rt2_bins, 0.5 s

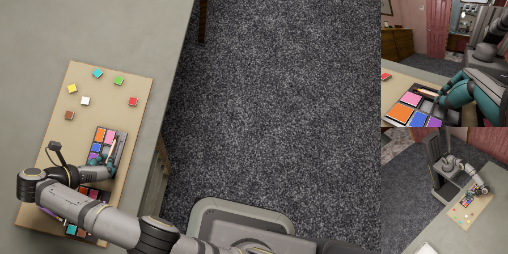R 481 -189 41, -6 -60 -80, -100 9 1, 0, tips 14 27 105, 14 42 105, 5 37 57. Base. Camera 241 -71 1048, 5 -24 -97, -97 -22 1

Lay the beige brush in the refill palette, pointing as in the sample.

0 125 129 126 117 126 137 255 128 128 128 128 128 128 128 128 128 128 128 128
